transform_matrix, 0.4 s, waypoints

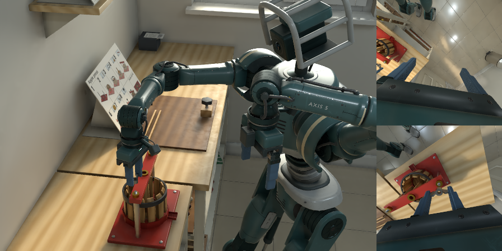R 539 -37 253, 0 1 -100, 71 71 1, 41. L 334 319 479, 0 0 -100, 0 100 0, 110. Base. Camera 819 1122 1158, -31 -80 -52, -93 36 1
right matrix: -0.707 0.708 0.004 0.539 0.708 0.707 0.009 -0.037 0.003 0.009 -1.000 0.253; gripper: 0.041
left matrix: -1.000 -0.001 0.000 0.334 -0.001 1.000 0.000 0.319 0.000 0.000 -1.000 0.479; gripper: 0.110
base: 0.000 0.000 0.000

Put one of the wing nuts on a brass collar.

right matrix: -0.707 0.708 0.003 0.539 0.707 0.706 0.031 -0.037 0.020 0.024 -1.000 0.245; gripper: 0.031
